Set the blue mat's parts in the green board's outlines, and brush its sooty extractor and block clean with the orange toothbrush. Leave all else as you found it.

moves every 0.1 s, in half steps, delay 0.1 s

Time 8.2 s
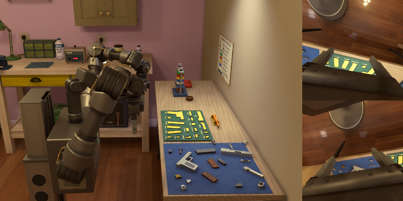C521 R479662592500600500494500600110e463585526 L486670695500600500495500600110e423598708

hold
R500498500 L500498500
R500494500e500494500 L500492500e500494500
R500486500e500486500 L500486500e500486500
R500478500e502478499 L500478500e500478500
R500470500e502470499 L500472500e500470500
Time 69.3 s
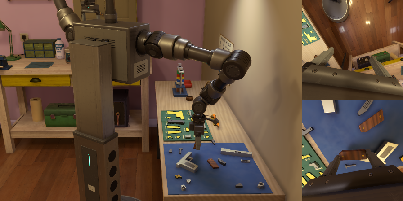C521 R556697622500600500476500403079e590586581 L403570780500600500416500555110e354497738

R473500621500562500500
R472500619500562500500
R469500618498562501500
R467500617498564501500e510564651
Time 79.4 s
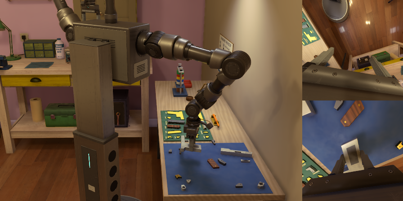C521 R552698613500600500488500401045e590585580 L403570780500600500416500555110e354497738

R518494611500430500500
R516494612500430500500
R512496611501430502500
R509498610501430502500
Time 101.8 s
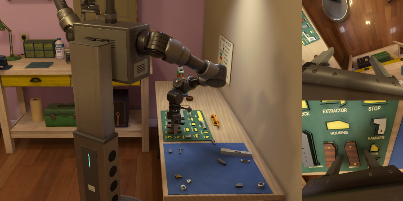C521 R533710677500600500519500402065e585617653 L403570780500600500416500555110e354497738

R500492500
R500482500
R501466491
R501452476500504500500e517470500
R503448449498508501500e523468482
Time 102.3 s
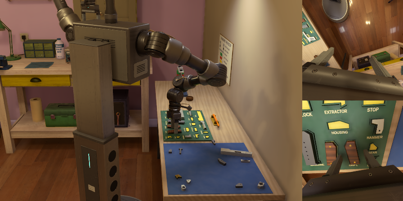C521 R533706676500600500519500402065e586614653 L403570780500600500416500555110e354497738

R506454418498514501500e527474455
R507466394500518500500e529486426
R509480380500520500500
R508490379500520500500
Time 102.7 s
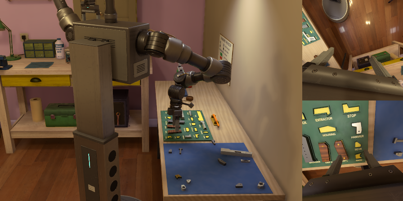C521 R535698658500600500508500400065e591610641 L403570780500600500416500555110e354497738

R509498376498520501500
R508504379500520500500
R506512384500518500500
R506518395500516500500
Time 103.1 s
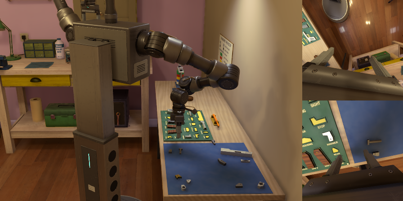C521 R536698635500600500495500400065e593608612 L403570780500600500416500555110e354497738

R507528413500514500500
R509532441500510500500
R506536467
R503528490
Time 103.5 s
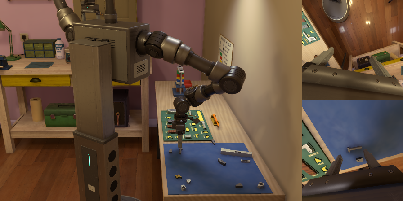C521 R538704622500600499488499401065e590604592 L403569780500600500416500555110e354497738

R500518500
hold
hold
hold
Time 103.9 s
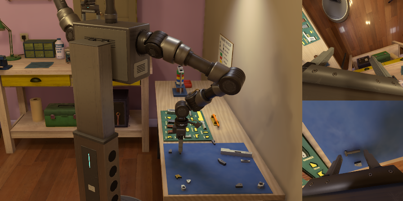C521 R538706622500600499488499401065e589604591 L403570780500600500416500555110e354497738

hold
R500500500500502500500
hold
hold
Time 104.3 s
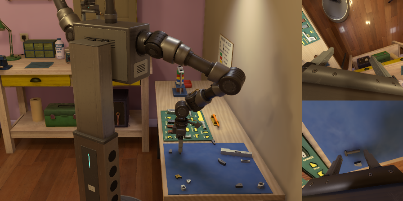C521 R538706622500600499487499401065e589604591 L403570780500600500416500555110e354497738

R498506501
R498514501
R498524501
R500526500
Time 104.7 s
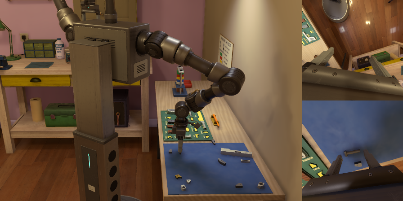C521 R537709622500600499487499401065e589606592 L403570780500600500416500555110e354497738

R500520500
R501512502
hold
R500502500
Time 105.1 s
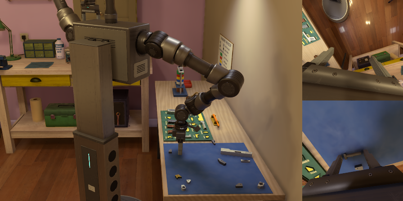C521 R537712622500600499487499401065e588608592 L403570780500600500416500555110e354497738

hold
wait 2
R500500500502500499478
hold
hold
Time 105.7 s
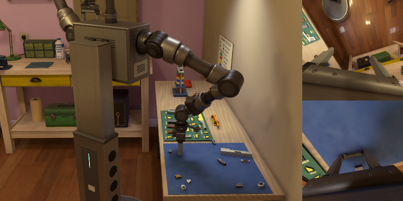C521 R537712622500600500487500401065e588608592 L403570780500600500416500555110e354497738

hold
hold
hold
R500500500500500500492
hold
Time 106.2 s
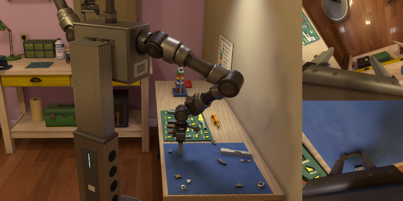C521 R537712622500600500487500401051e588608591 L403570780500600500416500555110e354497738

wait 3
R500498500
R500494500
R500486500
R501476502
R502458516498498501500
R508444536e525484542
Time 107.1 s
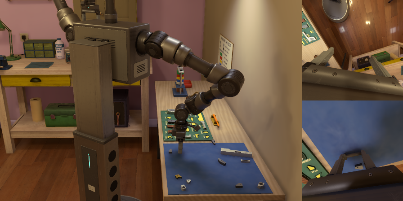C521 R538708622500600500487500401051e589605592 L403570780500600500416500555110e354497738

R518444568500496500500e530494581
R528454592
R534470613499496498500
R537482621497496499500
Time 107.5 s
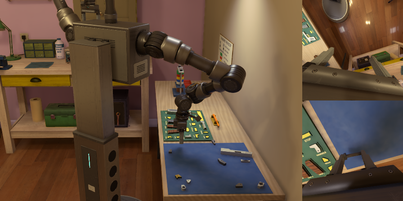C521 R541699635499600501489501401051e594605609 L403570780500600500416500555110e354498738

R536492623497494499500
R536498623
R534500624500494500500e502492596
R534500624e497490591
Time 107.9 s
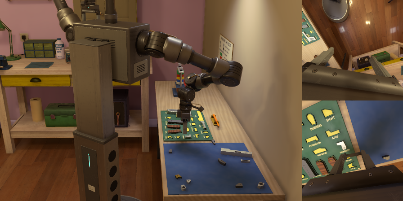C521 R548697661500600499492499400051e595605629 L403570780500600500416500555110e354497738

R534498624502494499500e495490586
R533498622502496499500e489494582
R533498622502494499500e487492581
R533500622
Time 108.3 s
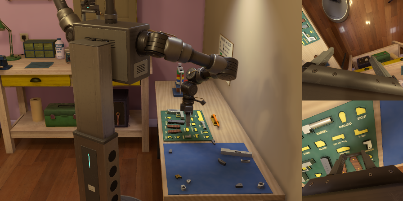C521 R554697685500600500496500400051e594603645 L403570780500600500416500555110e354497738

R535502622500494500500
R535504622
R535508620502496499500
R532516612501496497500
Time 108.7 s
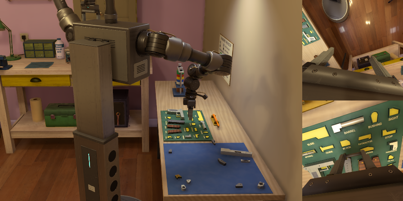C521 R560698705499600499499499400051e588603661 L403570780500600500416500555110e354498738

R526528593501496497500
R521538574
R512542542502498499500
R506538519
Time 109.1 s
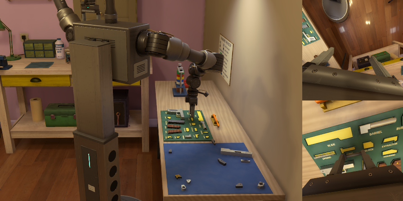C521 R565704723500600500501500400051e581606672 L403570780500600500416500555110e354498738

R501526504
hold
hold
hold
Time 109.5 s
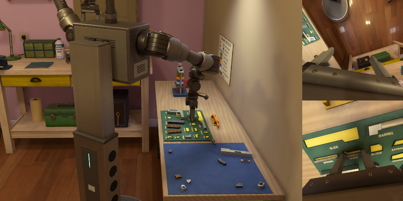C521 R565708723500600500501500400051e580608673 L403570780500600500416500555110e354498738

R499502498
R499506498
R499510498
R500512500
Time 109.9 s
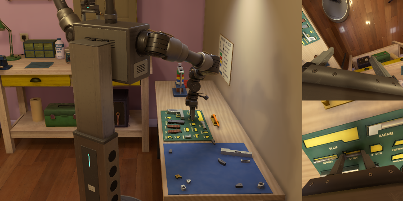C521 R565709723500600500501500400051e579608673 L403570780500600500416500555110e354498738

hold
R500506500
hold
hold
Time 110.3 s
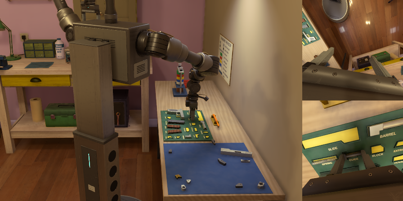C521 R565710723500600500501500400051e579609673 L403570780500600500416500555110e354498738

hold
R500500500500500500510
R500500500500500500507
hold
hold
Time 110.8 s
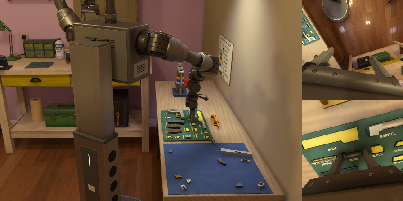C521 R565710723500600500501500400058e579609673 L403570780500600500416500555110e354498738

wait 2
R500494500
R500482500
R504466490
R511452474500502500500e531468475
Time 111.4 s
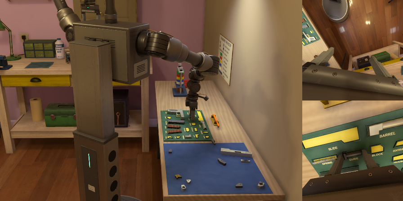C521 R565708723500600500501500400058e580607672 L403570780500600500416500555110e354498738

R522448446e545462452
R530454419500504500500
R539468396498506501500
R543480386499508503500
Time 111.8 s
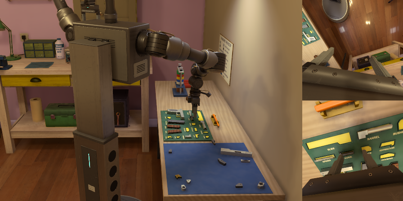C521 R569699712501600500499500400058e590601660 L403570780500600500416500555110e354497738

R544492384499508503500
R544498384500508500500
R544498384500508500500
R543500382500508500500
